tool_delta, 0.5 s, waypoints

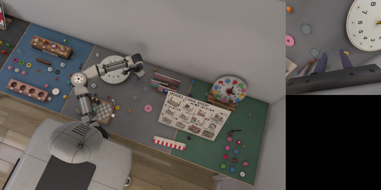R 6 1531 711, -2 100 -3, -67 1 74, 38. Base. Camera 1643, 3 94 35, 100 -3 0

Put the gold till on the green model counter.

R355480525496473454500 B500500500
